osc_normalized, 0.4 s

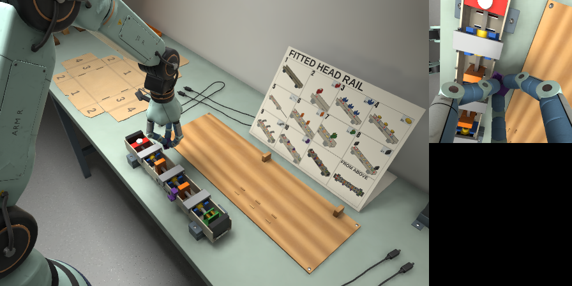R 441 76 103, -1 4 -100, 88 -48 -3, 10, tips 0 -9 143, 14 4 145, -14 5 145. Base. Camera -44 -484 752, 57 46 -67, 61 -79 -2

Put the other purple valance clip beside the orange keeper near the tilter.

[-0.437, -0.002, -0.046, -0.028, -0.004, 0.410, 1.00, 0.000, 0.000, 0.000, -0.006, 0.001, -0.006, 0.000, 0.000, 0.000, 0.000, 0.000, 0.000]
